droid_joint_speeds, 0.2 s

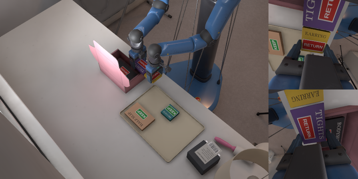R joints -21 8 97 0 -106 -69, 460 -73 112, 0 0 -100, 100 -2 0, 78. L joints -21 9 96 0 -105 -70, 463 69 111, 0 0 -100, -100 1 0, 73. Torso joints 754. Base. Camera 1125 766 1455, -32 -45 -84, -73 67 -8

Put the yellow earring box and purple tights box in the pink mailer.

[0.38, 0.11, -0.16, 0.00, 0.05, -0.38, 0.19, -0.22, 0.37, -0.51, 0.00, 0.14, 0.22, 0.24, 0.000, 0.000, 0.000, 0.00]
